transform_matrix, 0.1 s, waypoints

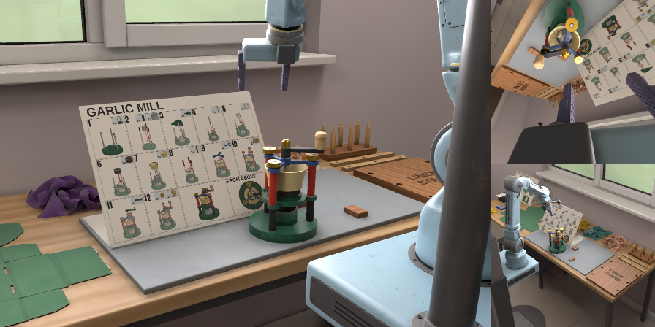R 461 72 1096, 27 -14 -95, 48 88 0, 72. Base. Camera -412 693 1252, 81 -50 -29, -52 -85 1
matrix: -0.837 0.477 0.269 0.461 0.455 0.879 -0.142 0.072 -0.304 0.003 -0.953 1.096; gripper: 0.072
base: 0.000 0.000 0.000

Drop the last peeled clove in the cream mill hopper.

done
